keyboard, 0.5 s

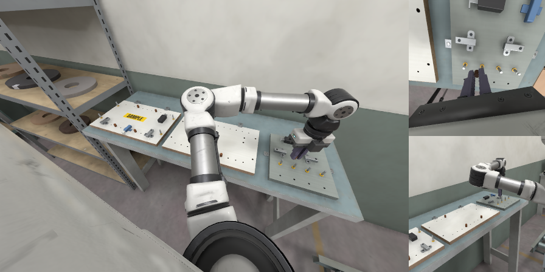R 347 426 312, 1 100 0, 100 -1 1, 10. Base. Head 28 46. Camera 493, 0 72 70, 100 0 0

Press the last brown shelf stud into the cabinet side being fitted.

> a83 w87 x10
